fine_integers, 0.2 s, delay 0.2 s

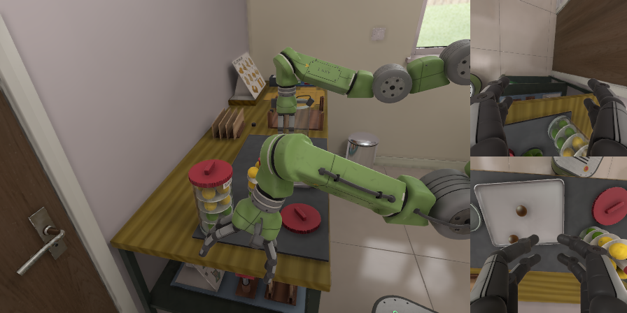R 640 -46 211, 0 -1 -100, -40 92 -1, 28, tips 19 -22 146, 18 22 146, -18 22 147, -18 -22 147. L 501 474 173, 30 30 -91, 85 35 39, 125, tips 19 71 147, 18 -71 147, -18 -70 147, -18 70 147. Base. Camera 259 760 632, 53 -69 -50, -81 -58 -8
64011,-4561,21103,-6430,30747,-96,2797,1862,-2239,14620,1842,2158,14639,-1842,2219,14717,-1842,-2153,14674,50115,47402,17291,16203,25027,6441,12522,1867,7056,14674,1842,-7066,14653,-1842,-7039,14660,-1842,7048,14656,0,0,0

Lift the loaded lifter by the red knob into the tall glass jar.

64009,-4706,21095,-6425,30754,-76,2839,1863,-2240,14615,1842,2180,14555,-1842,2230,14712,-1842,-2185,14683,50122,47267,17361,16201,25023,6482,12506,1865,7000,14657,1842,-7059,14659,-1842,-7045,14654,-1842,7053,14651,-2975,2239,-211
